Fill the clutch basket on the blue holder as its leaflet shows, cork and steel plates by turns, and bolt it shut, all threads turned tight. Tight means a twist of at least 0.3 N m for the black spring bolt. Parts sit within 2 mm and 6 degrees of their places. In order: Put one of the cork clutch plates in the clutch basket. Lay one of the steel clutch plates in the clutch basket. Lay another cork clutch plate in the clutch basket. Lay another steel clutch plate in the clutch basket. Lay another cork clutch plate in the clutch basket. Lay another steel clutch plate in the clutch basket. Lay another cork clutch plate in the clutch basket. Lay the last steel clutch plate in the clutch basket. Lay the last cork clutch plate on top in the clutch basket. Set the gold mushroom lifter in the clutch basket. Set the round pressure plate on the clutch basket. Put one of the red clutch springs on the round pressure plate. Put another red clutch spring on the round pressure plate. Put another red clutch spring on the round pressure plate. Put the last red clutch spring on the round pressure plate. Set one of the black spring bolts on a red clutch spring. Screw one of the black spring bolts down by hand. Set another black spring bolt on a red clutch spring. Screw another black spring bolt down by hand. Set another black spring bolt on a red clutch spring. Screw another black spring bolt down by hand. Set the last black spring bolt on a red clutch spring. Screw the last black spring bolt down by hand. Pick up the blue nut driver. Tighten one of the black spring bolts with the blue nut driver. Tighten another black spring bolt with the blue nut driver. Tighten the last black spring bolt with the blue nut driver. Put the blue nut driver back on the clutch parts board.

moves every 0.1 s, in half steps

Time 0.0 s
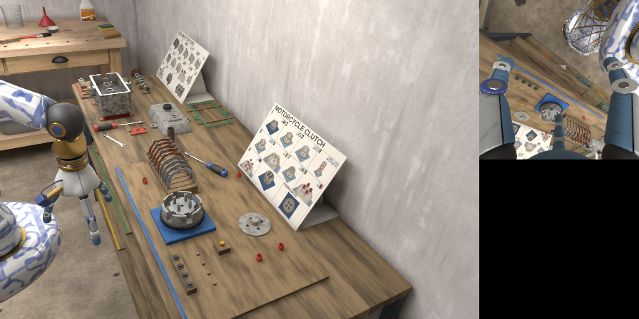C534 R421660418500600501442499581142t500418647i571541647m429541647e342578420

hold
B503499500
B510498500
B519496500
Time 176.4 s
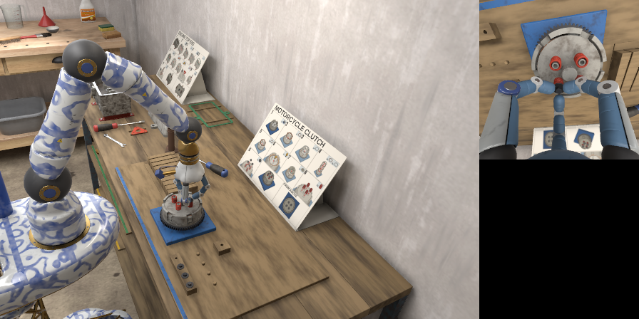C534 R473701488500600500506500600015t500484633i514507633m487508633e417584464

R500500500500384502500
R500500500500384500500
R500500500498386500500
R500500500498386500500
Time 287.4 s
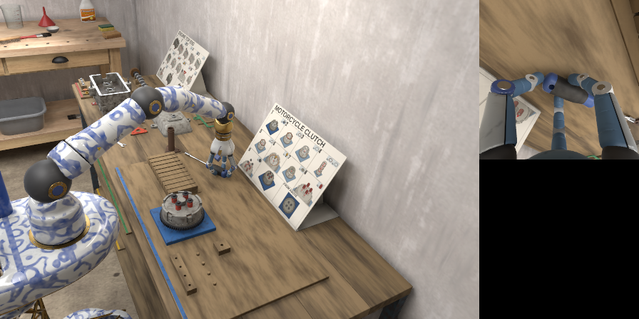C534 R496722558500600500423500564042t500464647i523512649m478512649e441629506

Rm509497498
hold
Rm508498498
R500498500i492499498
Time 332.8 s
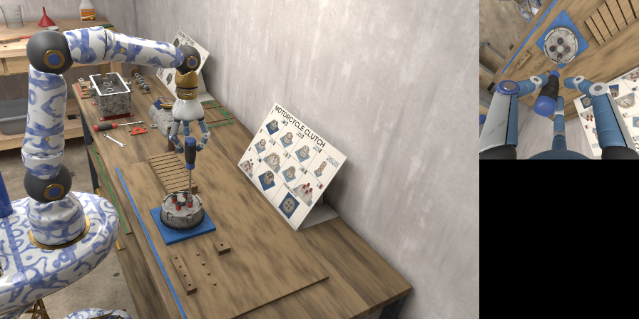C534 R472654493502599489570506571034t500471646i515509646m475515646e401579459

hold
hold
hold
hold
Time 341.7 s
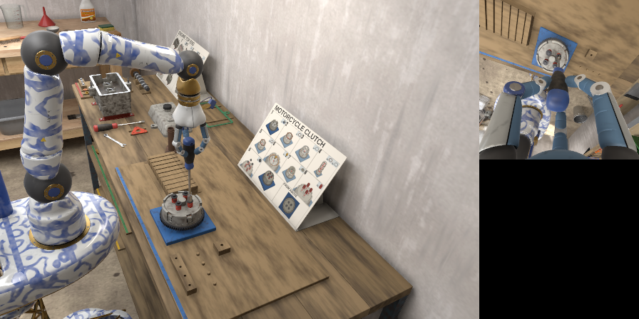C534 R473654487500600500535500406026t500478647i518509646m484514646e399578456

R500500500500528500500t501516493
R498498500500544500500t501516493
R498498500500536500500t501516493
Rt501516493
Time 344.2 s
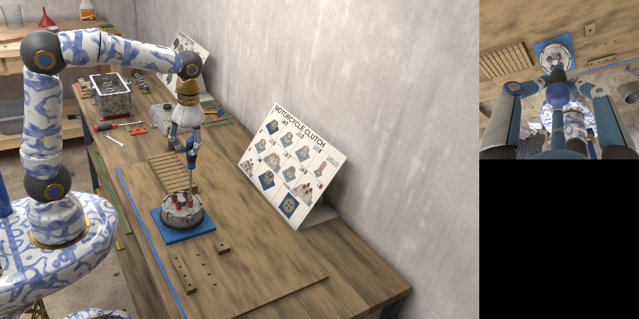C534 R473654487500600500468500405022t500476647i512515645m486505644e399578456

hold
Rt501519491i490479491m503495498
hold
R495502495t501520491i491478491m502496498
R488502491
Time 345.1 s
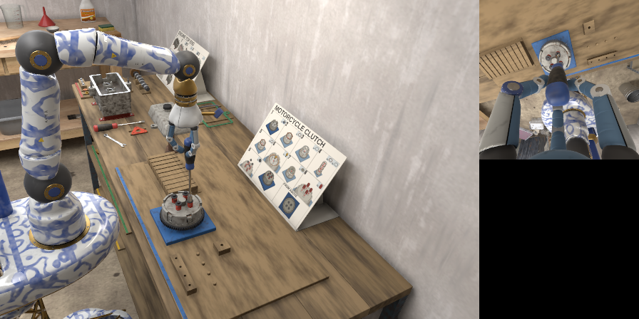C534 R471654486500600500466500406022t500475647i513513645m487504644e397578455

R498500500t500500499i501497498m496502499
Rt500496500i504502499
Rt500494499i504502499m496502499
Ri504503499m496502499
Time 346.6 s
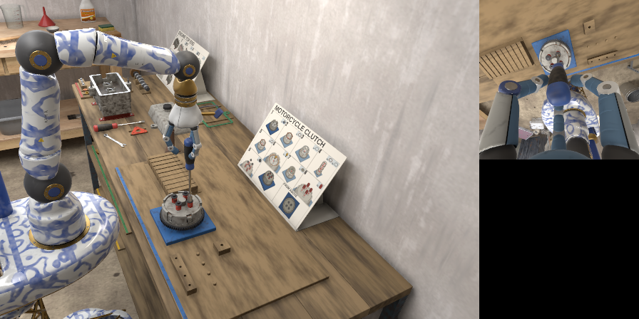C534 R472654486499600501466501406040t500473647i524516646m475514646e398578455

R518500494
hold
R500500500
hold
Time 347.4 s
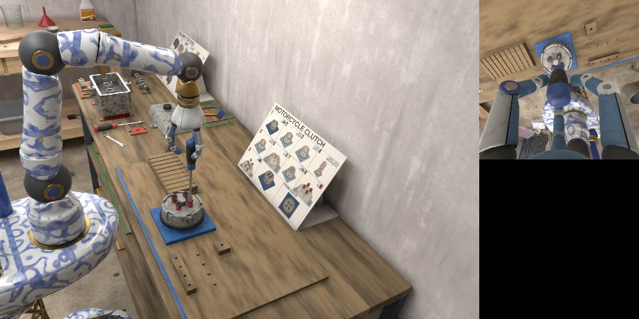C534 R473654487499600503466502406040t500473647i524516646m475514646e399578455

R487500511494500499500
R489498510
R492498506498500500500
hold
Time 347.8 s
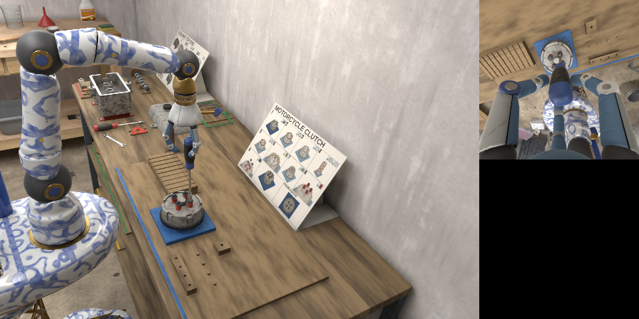C534 R470654488500600500466500406040t500473647i524515646m475514646e397578455

hold
R500500500
Rm501501501
hold
R505500497
R512500495
R514500493
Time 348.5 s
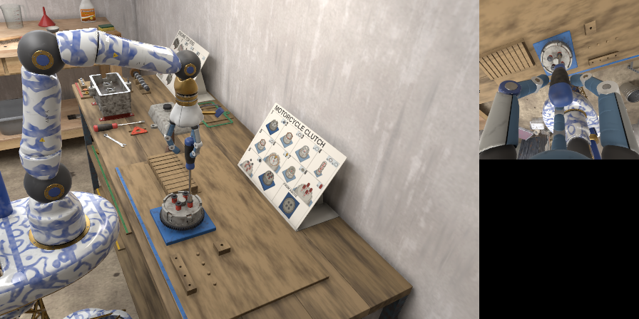C534 R472654488500600500466500406040t500473647i524515646m476515647e398578456

R512500495
hold
R502500499
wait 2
Rt500506500i496497501m505497500
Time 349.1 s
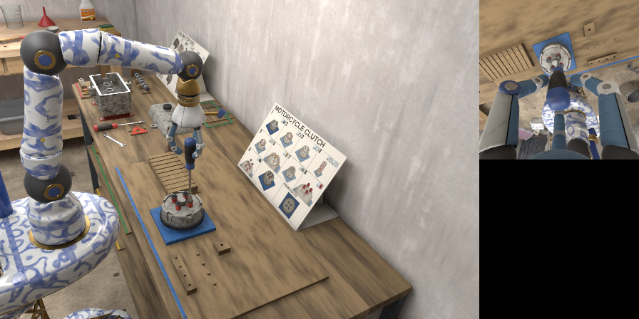C534 R473654487500600500466500406040t500473647i524515646m476515647e399578456

Rm504497501
Rm504497501
Ri496497501m504497500
Ri496497501m506497500
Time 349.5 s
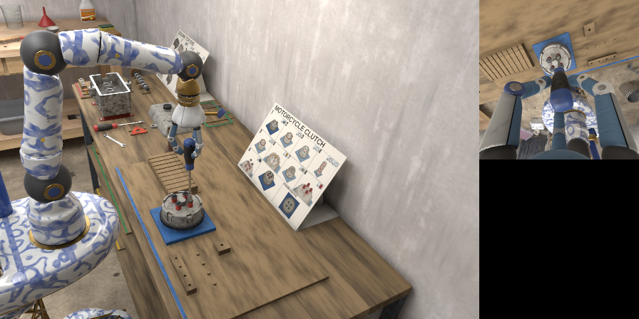C534 R473654487500600500466500406030t500478647i521512648m480512648e399578456

Rt500502500
Rt500503499i496498500m506497499
R500500500t500505499i494497499m507496498
Rt500506498
hold
Rt500507497m507497498
hold
R500500500
R500494500
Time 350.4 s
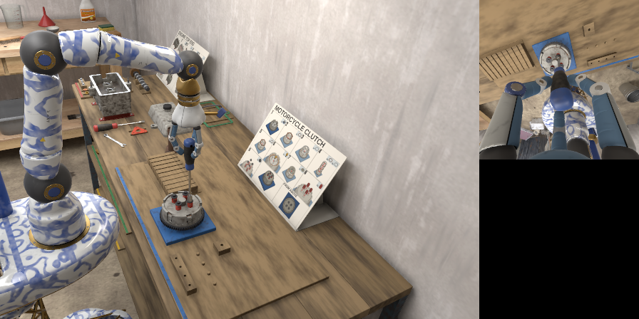C534 R473654487500600500466500406028t500479647i521512649m481511649e399578456

R500486500
R500476500
R498474500500494500500
R495482503498462500500
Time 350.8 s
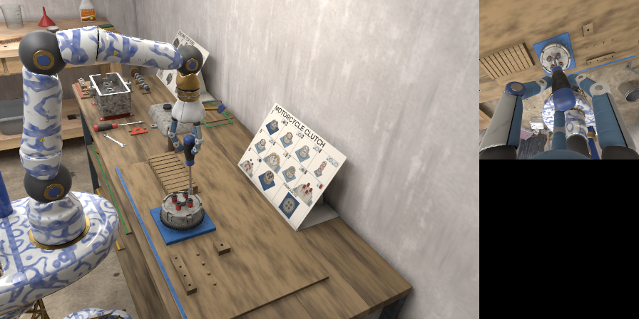C534 R473650487500600500468500405028t500480646i521512650m481512649e398578456

R493492504498428500500
R491498504498410500500
R491500504498408500500
R489500503498406500500
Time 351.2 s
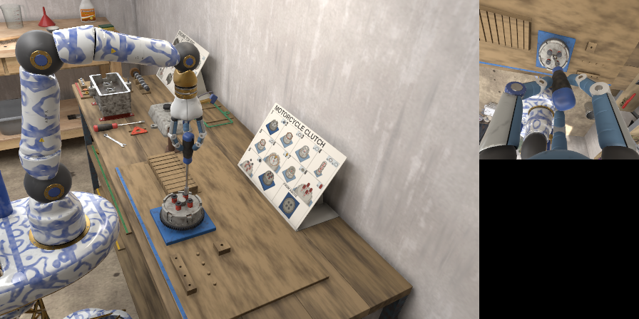C534 R471649488501600499526499403028t500480646i521512650m481512649e397578455

R489500503498406500500
R489498501498406500500
R489498501498406500500
R489500501498406500500
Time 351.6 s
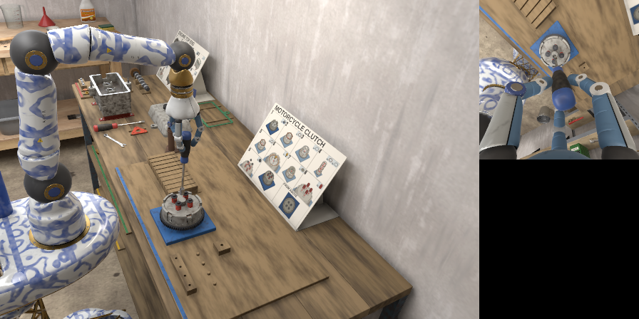C534 R469649488502600499581498442028t500480646i521512650m481512649e395577453

R489500501498406500500
R491500502500406500500
R492500500500406500500
R492500498500406500500
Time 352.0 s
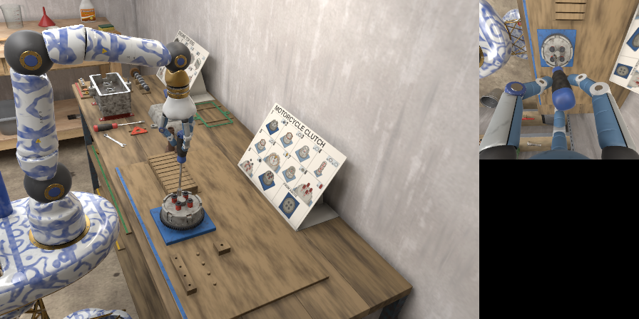C534 R467649489503600501600497498028t500480646i521512650m481512649e393577452

R492500498498404500500
R494500499498404500500
R496498499500406502500
R496498499500406502500
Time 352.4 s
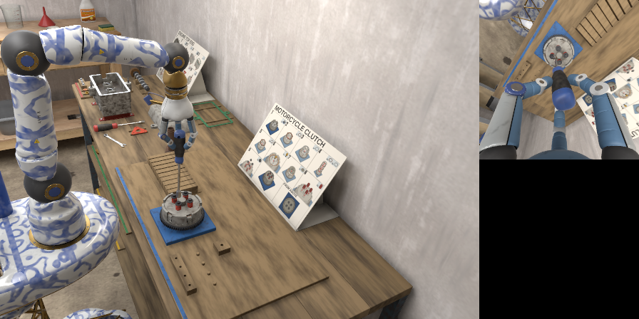C534 R466649488502600503572497569028t500480646i521512650m481512649e392577451

R496500501498406500500
R495500503498406500500
R495500503500406502500
R497500503500406502500
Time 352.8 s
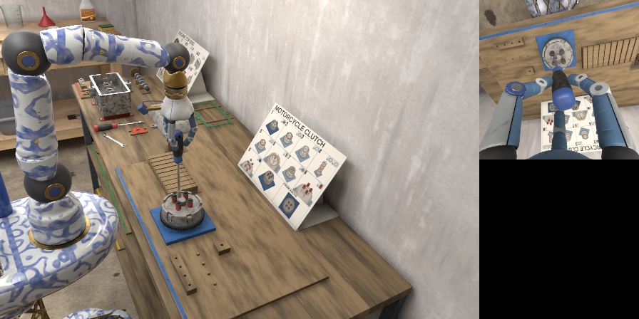C534 R465650489499600503512497599028t500480646i521512650m481512649e392577451

R497500503500406500500
R495498505498404500500
R495498505498404500500
R495500505500406500500
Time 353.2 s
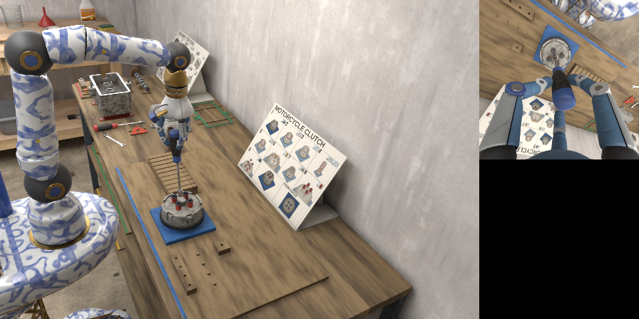C534 R464650490498600502446497584028t500480646i521512650m481512649e393577452

R495500505500406500500
R492500506500406500500
R492500506500406500500
R492500506498410500500
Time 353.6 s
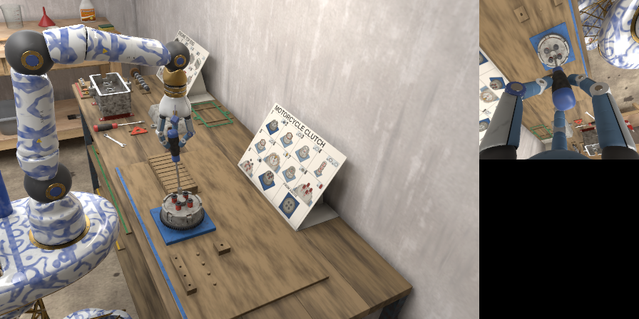C534 R462650491497600500405497530028t500480646i521512650m481512649e393577452

R493498504498420500500
R495498503500452500500
R500500502500482500500
R500500500
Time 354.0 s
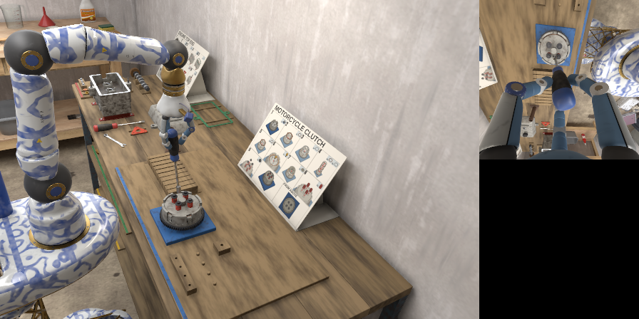C534 R461650492497600499400497493028t500480646i521512650m481512649e393577452

hold
hold
R502500500500500506500
R502502500499500510500
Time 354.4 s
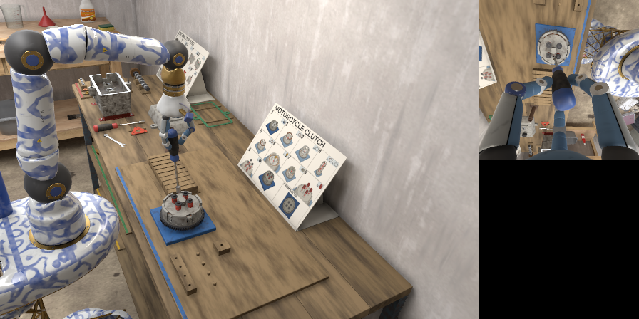C534 R461650492496600499400496492028t500480646i521512650m481512649e393577453

R502504500497500512500
R502504499498500510500
hold
hold
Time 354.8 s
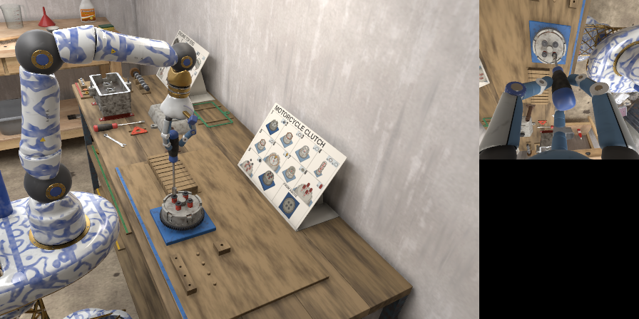C534 R462651492489599498401489493028t500480646i521512650m481512649e397578456

hold
R500506502500500502500
R500512502499500504500
R500516500
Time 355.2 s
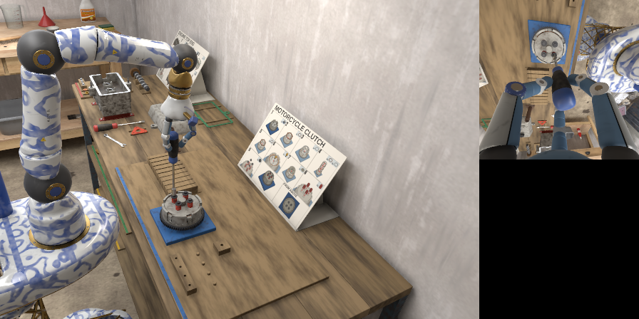C534 R461652492488599497401488493028t500480646i521512650m481512649e398578456

R500516500500500500500
R496514499502500492500
R494510499503500486500t500497502
R490506498504500485500t500494503
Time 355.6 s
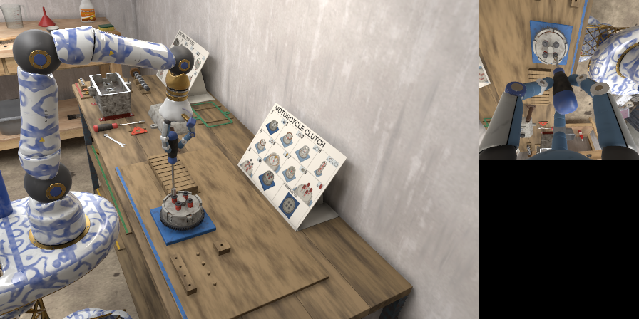C534 R461653492493600499401492493028t500481646i521513650m481512649e395577454

R492506498502508484500t500493503
R496506499501546490500m506498498
R499504498501580496500t500499499i493499498m506500498
R500504498500564498500t500503499m506501499
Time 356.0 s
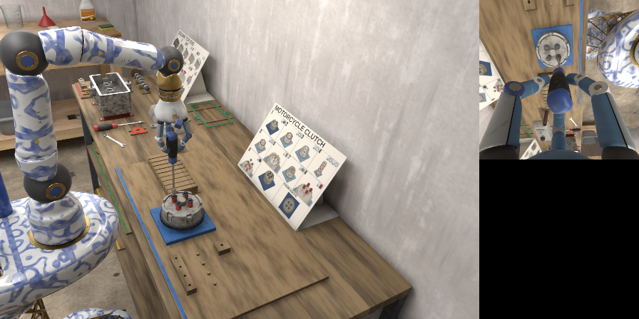C534 R460654491500600500402500522030t500474649i521509649m483509648e391577451

R500502500500528500500
R500500500500506500500
hold
hold
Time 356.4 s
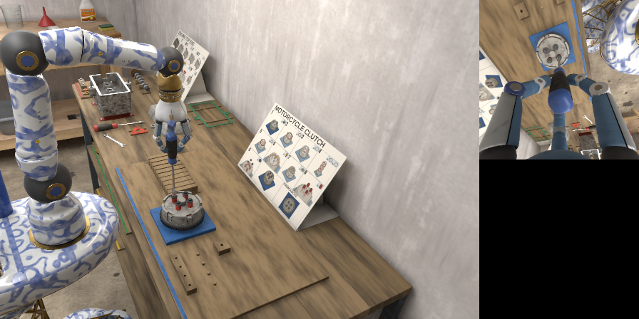C534 R460654491500600500406500534029t500477648i521510649m482511649e391577451

hold
R500500500500546500500
R500500500500592500500
R500500500500612500500
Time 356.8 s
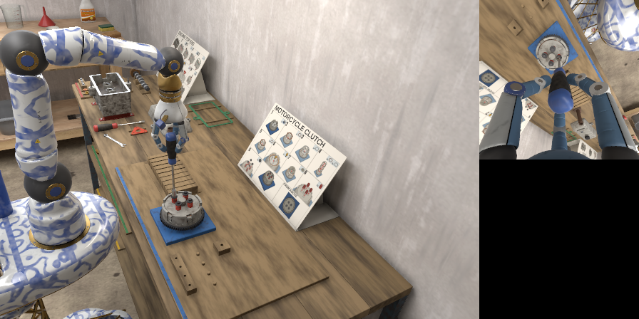C534 R460654491500600500428500570029t500477648i521510649m482512649e391577451

R500500500500614500500
R500498500500614500500
R500498500500614500500
R500500500502614500500
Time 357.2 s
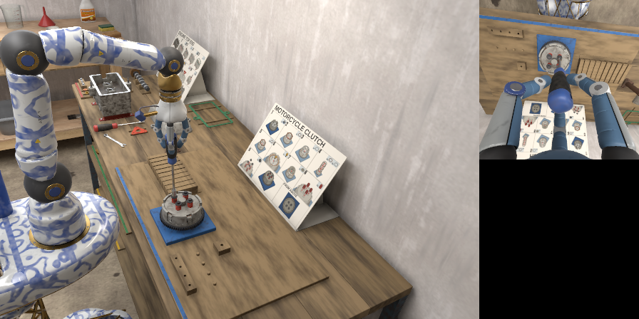C534 R460654491500600500503500600029t500477648i521510649m483512649e391577451

R500500500502614499500
R500498500500614500500
R500498500500614500500
R500500500502614500500
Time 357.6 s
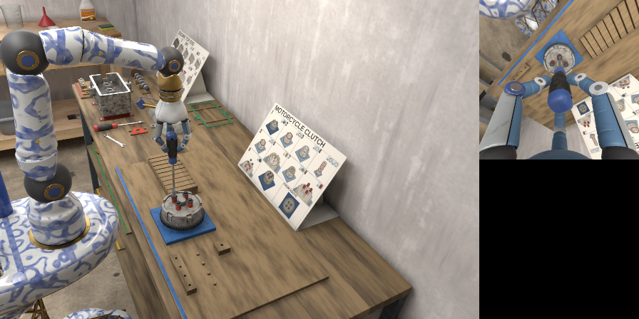C534 R460654491500600500576500565029t500477648i521510649m482512649e391577451

R499500498502614499500
R500498500500614500500
R500498500500614500500
R500500500502614500500
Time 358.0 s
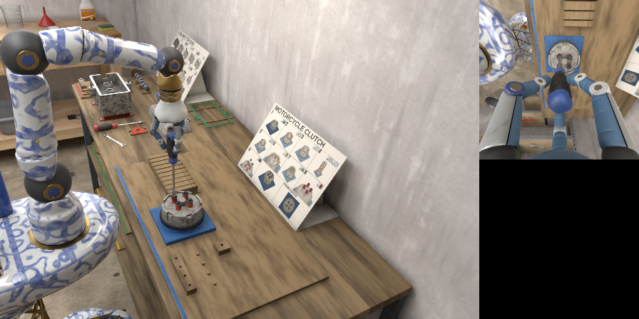C534 R460654491500600500599500488029t500477648i521510649m483513649e391577451

R500500500502614499500
R500500500500614498500t500503498
R500498500500614500500t500505497
R500498500502614500500t500507496
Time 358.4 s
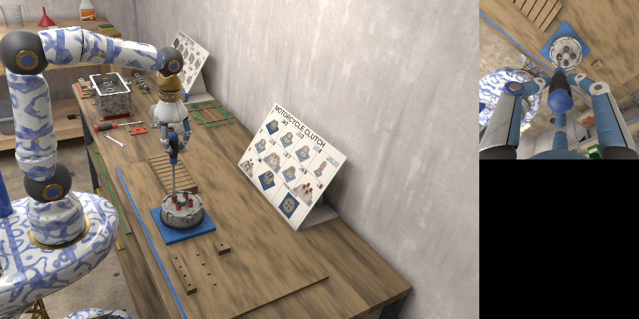C534 R460654491500600500558500419029t500477647i521510649m484514649e391577452

R500500500502614499500t500509495
R500498500500614498500t500509496m503495499
R498498500500616500500t500509497m502494499
R500498500502616500500
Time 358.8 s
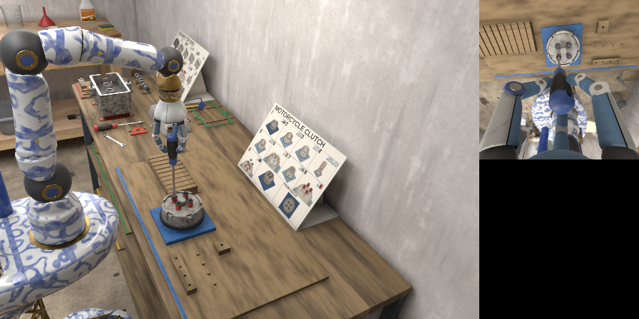C534 R460654491500600500479500402028t500480646i521510649m485517650e390577452

R500498498502608500500t500499501
R500500500500568500500t500497502
R500500500500526500500t500497502i494501498m501491498
Ri495502499m502492498
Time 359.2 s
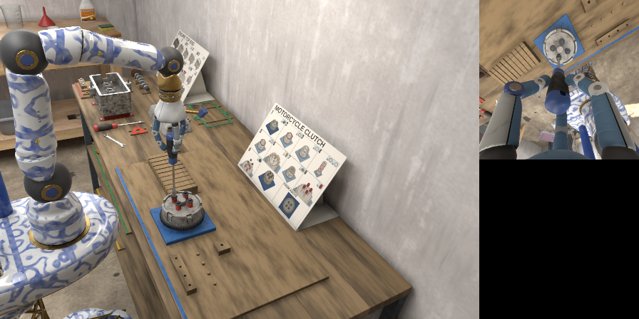C534 R460654491500600500442500419029t500475648i519508648m484516649e390577452

Rt500503500
Rt500497500i502501500m492496499
Rt500494499i504502500
Ri505502500m492496499
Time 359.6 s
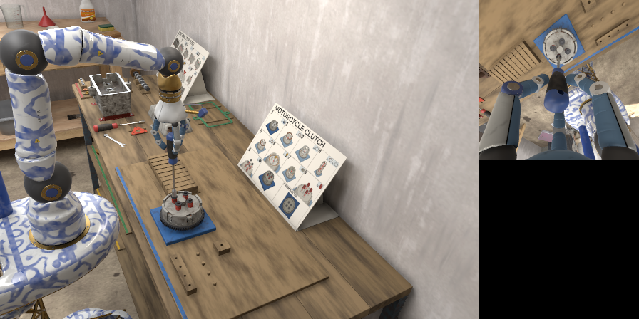C534 R460654491500600500442500419035t500472648i521509648m478512649e390577452

Rt500496499m494498499
Rt500501499i500501499m499501498
Rt500504500i498501499m502501499
Rt500505500m503502499
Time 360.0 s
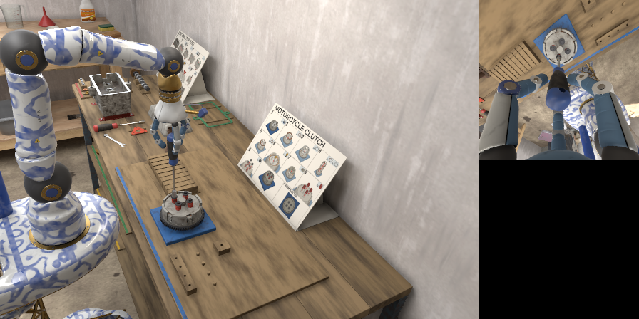C534 R460654491500600500442500419037t500472647i522511648m477512647e390577452

Rt500504500i499501499
hold
Ri500501499m501500500
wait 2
R500500500500454500500
